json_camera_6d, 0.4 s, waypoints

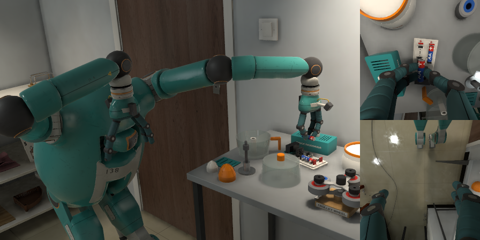R -143 74 1142, 8 94 33, 69 -29 66, 126, tips 0 -75 146, 12 74 147, -12 74 147. L 446 50 1404, 7 94 33, -82 25 -52, 8, tips 0 15 145, 12 -11 146, -12 -11 146. Base. Camera 643, -8 -94 -33
{"right": {"position": [-0.143, 0.074, 1.142], "rotation": [-0.717, -0.174, 0.675, 0.693, -0.290, 0.660], "gripper": 0.126, "thumb": [0.000, -0.075, 0.146], "index": [0.012, 0.074, 0.147], "middle": [-0.012, 0.074, 0.147]}, "left": {"position": [0.446, 0.050, 1.404], "rotation": [0.568, 0.235, -0.789, -0.819, 0.249, -0.516], "gripper": 0.008, "thumb": [0.000, 0.015, 0.145], "index": [0.012, -0.011, 0.146], "middle": [-0.012, -0.011, 0.146]}, "base": [0.000, 0.000, 0.000]}

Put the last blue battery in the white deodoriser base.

{"right": {"position": [-0.143, 0.074, 1.142], "rotation": [-0.717, -0.174, 0.675, 0.693, -0.289, 0.660], "gripper": 0.126, "thumb": [0.000, -0.075, 0.146], "index": [0.012, 0.074, 0.147], "middle": [-0.012, 0.074, 0.147]}, "left": {"position": [0.451, 0.068, 1.410], "rotation": [0.539, 0.237, -0.809, -0.838, 0.246, -0.487], "gripper": 0.000, "thumb": [0.000, 0.006, 0.141], "index": [0.012, -0.004, 0.144], "middle": [-0.012, -0.004, 0.143]}, "base": [0.000, 0.000, 0.000]}
